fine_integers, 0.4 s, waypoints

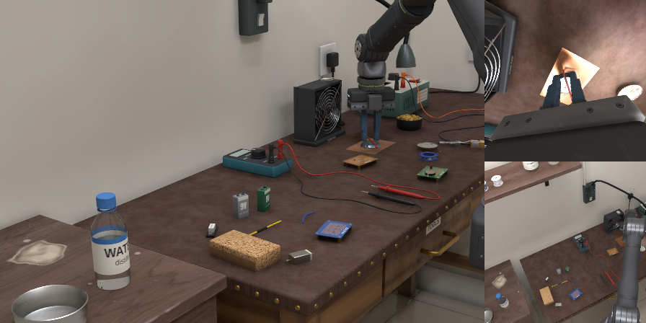R 561 -436 783, 0 0 -100, -74 -68 0, 20. Camera -313 1207 1313, 59 -75 -31, -79 -61 -3
56150,-43581,78262,28761,-12617,2,1994

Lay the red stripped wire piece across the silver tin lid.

55311,-42630,80705,28757,-12620,-10,7013
